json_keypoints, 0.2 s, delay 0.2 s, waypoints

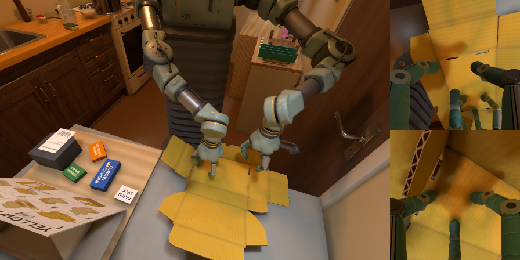R 493 114 16, 0 -1 -100, 16 99 -1, 56, tips 0 -40 146, 30 16 145, -30 16 145. L 491 283 96, 0 0 -100, 99 16 0, 53, tips 0 35 147, 30 -17 147, -29 -17 147. Base. Camera 907 101 649, -69 -8 -72, -14 99 3
{"right": {"points": [493.3, 115.2, 136.3, 487.3, 76.4, 16.7, 499.4, 151.4, 15.9], "thumb": [0.0, -40.2, 146.3], "index": [29.9, 16.4, 145.0], "middle": [-29.5, 16.3, 145.1]}, "left": {"points": [490.7, 283.4, 216.3, 526.9, 289.3, 96.4, 454.9, 277.3, 96.2], "thumb": [0.0, 35.3, 146.9], "index": [30.1, -17.1, 146.5], "middle": [-29.1, -16.7, 146.8]}, "base": [0.0, 0.0, 0.000]}

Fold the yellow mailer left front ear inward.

{"right": {"points": [492.3, 112.4, 126.4, 485.7, 72.1, 6.5, 498.4, 152.2, 6.2], "thumb": [0.0, -38.7, 146.8], "index": [32.0, 18.9, 145.8], "middle": [-33.6, 19.2, 146.9]}, "left": {"points": [447.1, 323.5, 208.3, 477.7, 341.7, 88.2, 415.2, 305.4, 88.5], "thumb": [0.0, 34.3, 146.9], "index": [29.4, -17.4, 146.6], "middle": [-29.6, -17.1, 145.8]}, "base": [-0.4, -0.1, 0.001]}
